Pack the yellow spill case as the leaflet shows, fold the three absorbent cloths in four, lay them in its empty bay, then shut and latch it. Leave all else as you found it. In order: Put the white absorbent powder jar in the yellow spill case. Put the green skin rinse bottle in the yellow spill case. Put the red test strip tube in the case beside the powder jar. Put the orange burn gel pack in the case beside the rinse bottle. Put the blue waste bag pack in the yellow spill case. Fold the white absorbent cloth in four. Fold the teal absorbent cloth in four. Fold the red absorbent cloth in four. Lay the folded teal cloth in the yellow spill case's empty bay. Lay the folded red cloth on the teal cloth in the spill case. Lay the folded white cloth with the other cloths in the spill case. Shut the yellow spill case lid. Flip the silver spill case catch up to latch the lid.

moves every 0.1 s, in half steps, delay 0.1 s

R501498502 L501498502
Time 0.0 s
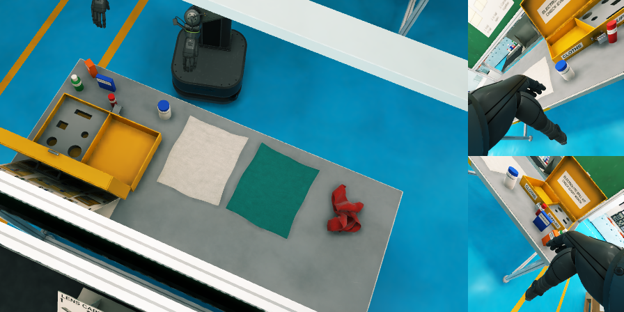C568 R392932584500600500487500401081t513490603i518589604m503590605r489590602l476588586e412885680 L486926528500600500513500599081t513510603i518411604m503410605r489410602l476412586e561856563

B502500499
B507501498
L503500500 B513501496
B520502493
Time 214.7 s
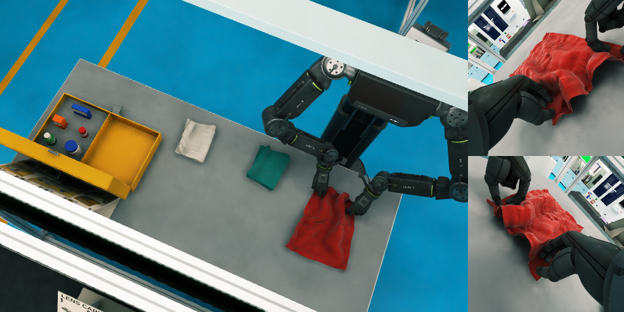C568 R632970399505600499483500401014t513526604i520553606m505553605r492534555l483533550e572885438 L664970379495600503561500580011t513471604i520447605m505448604r492466556l482467550e741884378

Rm500500501
Lt499505501m500498501
hold
L503504503t499506501
R501502507 L507504505t499506502m501497502
R499502511 L512504508t499507502
R495502522e494496505 L523504515e510496502
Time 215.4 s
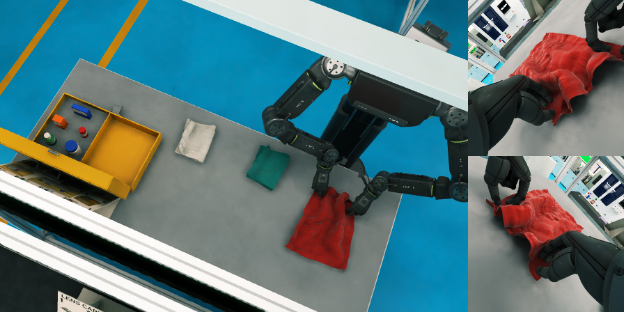C568 R633970400505600499483500401013t512526604i520552606m505552605r492534555l483533550e572885438 L664970379495600503561500580011t513472604i520447605m505448605r492466556l482467550e741885378

R490502532t500499501 L530504522t500508502m500497502
R487502538 L537504527
R484502541m500501501 L541504529m500496501
R486502543 L542506530t500509501
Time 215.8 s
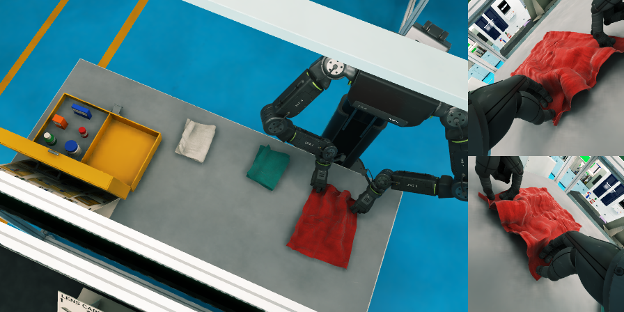C568 R631970404505600499483500401013t513527605i520552606m505552605r492534555l483533550e571884439 L668969381495600503561500579012t513472604i520447605m506449605r492466556l482467550e743884379

R486504543t500498500e485502535 L544506529m500495501
R486504543t500498500e485504545 L542506530
R486504543e485504545 L545504530t499509502
R484502544t500498500 L542504530t499509502
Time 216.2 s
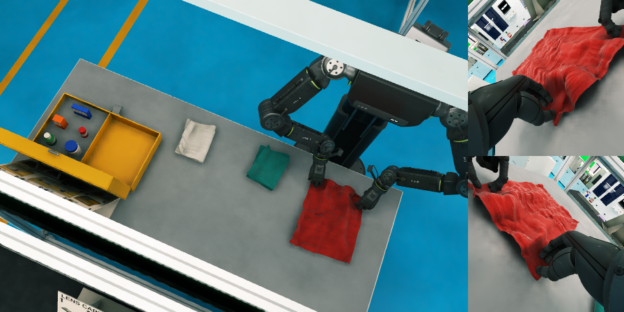C568 R629970410505600499483500401014t513526605i520552606m505553605r492534555l483533550e568884444 L674970386495600503561500579013t513473604i520447605m506448605r492466556l482467550e748883381

R484502541t500498500 L542504530t499509502m499496502
R486502534 L536506525
R490504526 L528506519
hold
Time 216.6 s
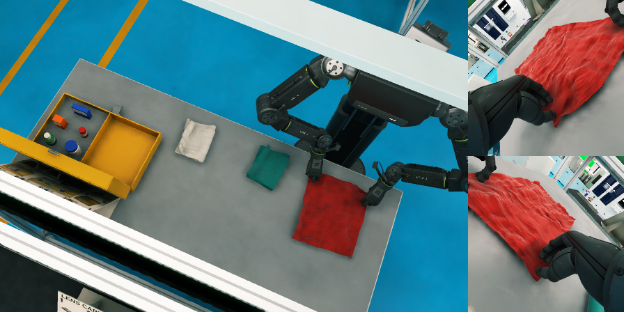C568 R627970415505600499483500401015t513525604i520552606m505552605r492534555l483533550e566884450 L680969390495600503561500579015t512474605i520447605m505447605r492466556l482467550e752881383

hold
R498502507 Lm501497501
Lm501498501
Rt499500500m500502500
hold
Rt500499500i500501499 L503504503t499509501
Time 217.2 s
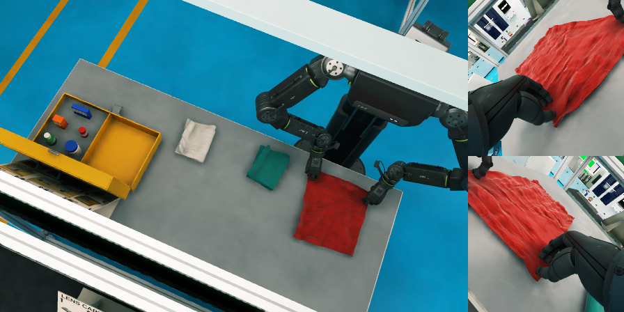C568 R626970417505600499483500401014t512526604i520552606m505553605r492534555l483533550e566884451 L681969390495600503561500579015t513474605i520447605m505447605r492466556l482467550e754881384

R500494503i500501500 L503498503m500497501
R498484501t500497501i500503500m499503501 L504486502t499511501i500498500m500495501
R499466498m499503501 L502468499
R498448494t500497500i500503500m500503500e478484518 L498450494t500506500i500497500e513476484
R492432478 L491432479499498498500t501497499i500497500m500500499e513468474
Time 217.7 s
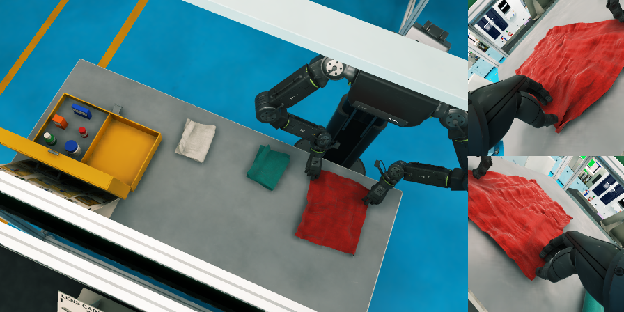C568 R626968417505600499483500401019t512523605i520555605m505556606r492534555l483533550e565883451 L682968390496600503561500579026t512483606i520446605m506443606r492466556l482467550e754880384

R485422456500504503500m501500500 L483422460499496498500i500497500m500500499e509462467
R475416428501506504500t500497500i500503500m500502500 L474416436497494497500i500497500m500499499
R466418404499508506500t500498500 L465418415497492497500t500499500i500497500m500498500
R463434391499510506500t500497500i500503500m500503500 L461434403496490495500
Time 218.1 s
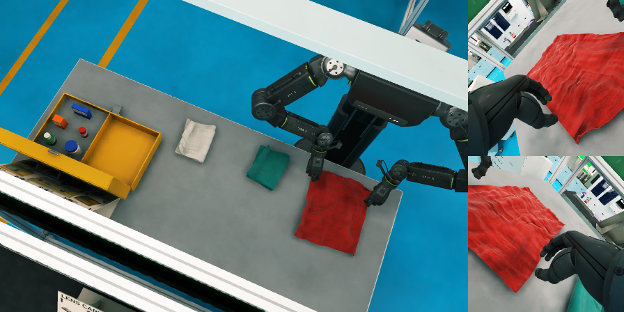C568 R624957411504600499482500402023t512522605i520557605m505557606r492534555l483533550e560879451 L679957385496600503559500581026t513481605i520443605m506442605r492466556l482467550e756875379

R462452386501510504500e493466447 L457452399496490495500
R462472386501510504500m500501500e500472443 L454472398497490497500
R464484388500510503500e506476441 L453484397497490497500
R464492388500510503500 L451492395499490498500
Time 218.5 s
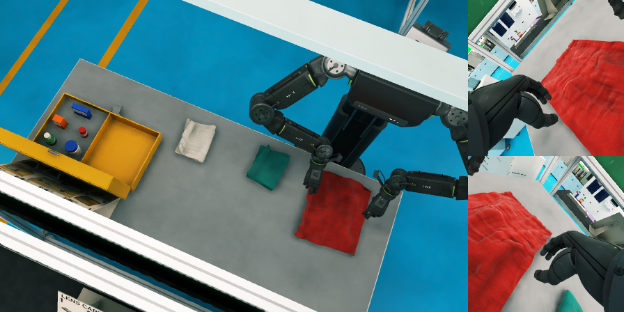C568 R618948393502600500477500403028t512519605i520560605m505560606r492534555l483533550e559874444 L673948369499600501555500583028t512481605i520440605m506441605r492466556l482467550e753871373

R464496388500510503500 L451496395499490498500e447494460
R469496404500508503500 L457496409
R478496425498506501500 L465496428497494500500
R486498454 L478496456
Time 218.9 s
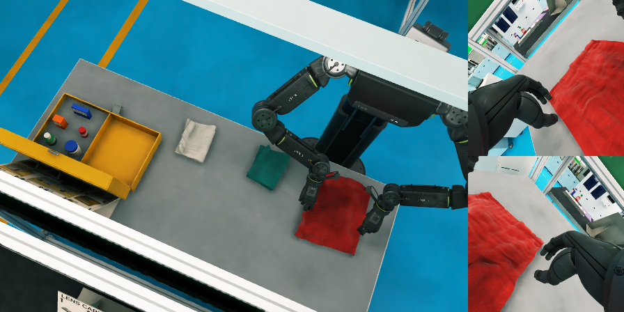C568 R612947376500600500472501404028t512519604i520560605m505560605r492534555l483533550e560871435 L666948353500600501551499586028t512481605i520440605m506441605r492466556l482467550e746870367

hold
hold
R500498500
hold
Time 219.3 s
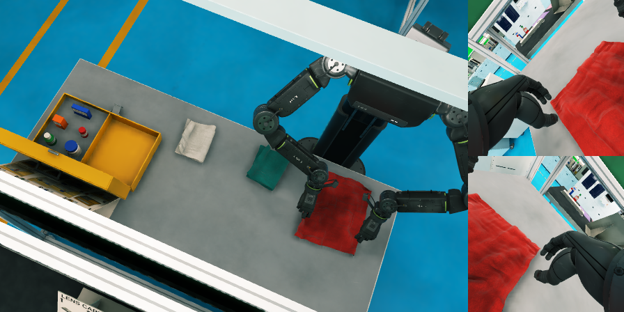C568 R611947370500600500470500405029t512519604i520560605m505560605r492534555l483533550e561871433 L663947347500600500549500587028t512481605i520440605m506441605r492466556l482467550e743870366

hold
R498500494 L499504496500498500500
R496504483 L497508487500496500500
R493510462500498500500 L493516472500492500500
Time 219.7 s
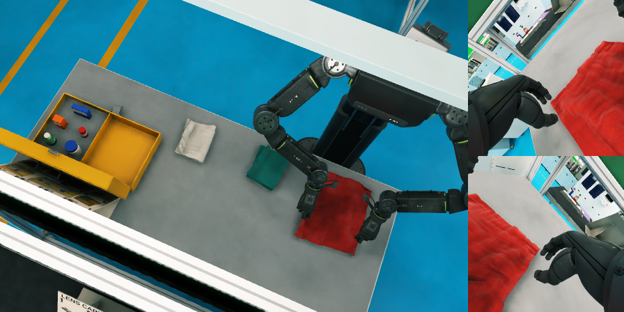C568 R611947369500600500470500405029t512519604i520560605m505560605r492534555l483533550e562871433 L663948347500600500549500587028t512481605i520440605m506441605r492466556l482467550e743870366

R489518445500496500500e519496466 L492526458500490500500
R486528434500494500500 L489536452500488500500
R486536432500494500500 L488542450500488500500
R488546438500494500500 L490550459500488500500
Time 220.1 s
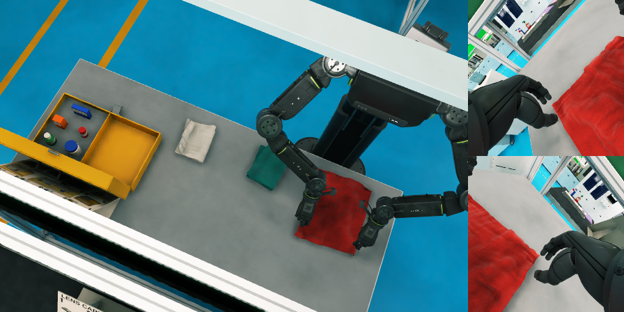C568 R609951361500600500472500404029t512519604i520560605m505560605r492534555l483533550e564871429 L661952340500600500544500590028t512481605i520440605m506441605r492466556l482467550e739872365

R489556448 L493556469
R492566465 L496562483e461528509
R496572483 L498564491e465528510
R498564494 L500556500e470524511
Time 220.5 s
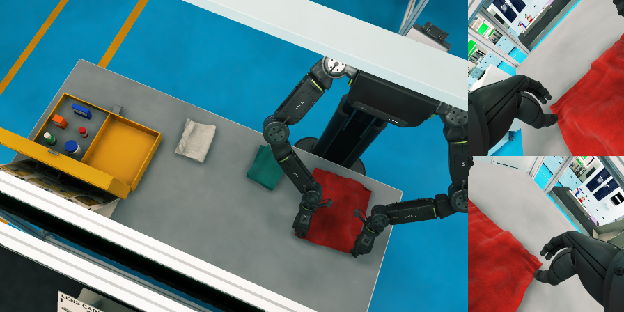C568 R607960353500600501474501403029t512519604i520560605m505560605r492534555l483533550e570873424 L660961335500600501540500591028t512481605i520440605m506441605r492466556l482467550e734876366

R500548500 L501542502
R500532503 L501528502
R500524503 L500522503
R500518503 L500518503
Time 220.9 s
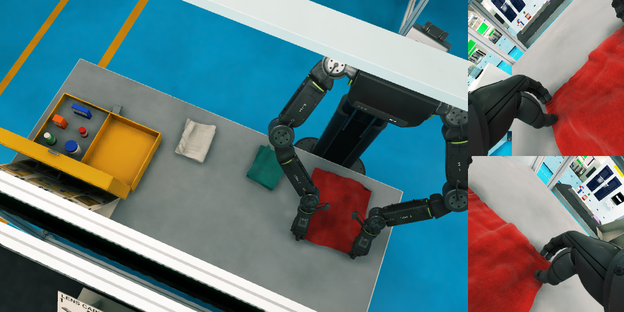C568 R607968352500600500474500403029t512519604i520560605m505560605r492534555l483533550e576878423 L660968335500600500540500591028t512481605i520440605m506441605r492466556l482467550e730879367

R501514502 L500514503
hold
hold
R500504503500498500500 Lm500499500
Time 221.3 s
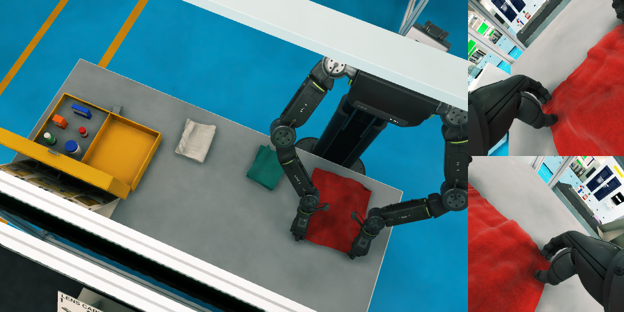C568 R607970352500600500474500403028t512519604i520560605m505560605r492534555l483533550e578879424 L660970335500600500540500592028t512481605i520441605m505441605r492466556l482467550e729880368

hold
hold
Lt501500499
Rt500503500i500497500m500497500 Lt501496499i500502500m500502500
Rt501505499m500498499 Lt501495499i500501500m500501500
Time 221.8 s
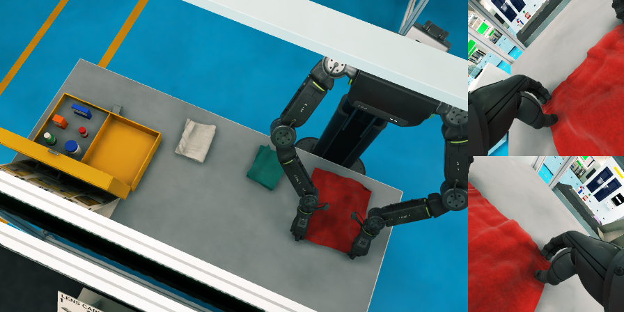C568 R607970352500600500475500403028t512519604i520560605m505559605r492534555l483533550e578879424 L660970335500600500540500592028t512481604i520441605m505441605r492466556l482467550e729880368

Rt501513497i499494499m500494498r500500498l500500499 Lt501488498i500505499m500504499r500500498l500500498
R500502503t502520494i499490497m500491497l500500498 Lt502482495i499508498m500507497
Rt502518494i499490497r500500497 Lt502482494i499509498m499508497r500500497
Rt501512496i499493498m500494498l500500498 Li499507499m499507498l501500498
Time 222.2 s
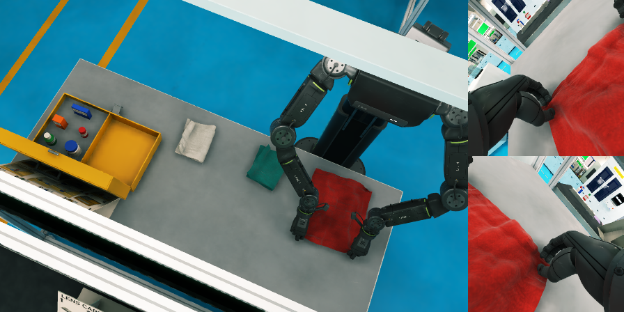C568 R607970352500600500475500403006t514534601i519552604m505552603r492534554l482533548e578879424 L660970335500600500540500592008t514467601i519446604m505446603r492466554l482467549e729880368

Rt500506498i499496499m500496499r500500498l501500498 Lt500493498i500505500r500500498
Ri499497500m500496500r500500498 Lm500503500r500500498l501500498
Rt500504500i500496500r500500498l500500498 Lt500494499i500505499m500504500r500500498l500500498
Rt501505499i500495499m500496499r500500498l500500498 Lt500493497i499506498m500505499r500500498
